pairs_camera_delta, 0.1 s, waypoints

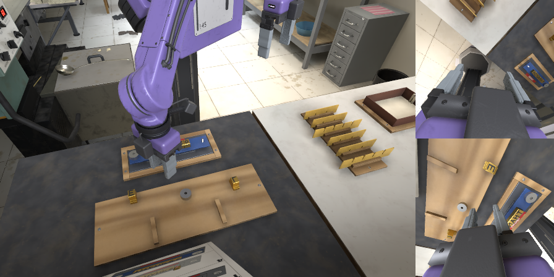R -105 66 577, 1 70 71, -79 -44 43, 38. L 177 -246 654, 1 70 71, -68 53 -51, 94. Base. Camera 526, -1 -70 -71

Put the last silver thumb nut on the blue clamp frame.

R: position x=+43 y=+29 z=-18 rotation rx=-0.7 ry=-29.5 rz=-30.4 | L: position x=+0 y=+0 z=+0 | base forward=+1 left=+0 turn_left=+0.0
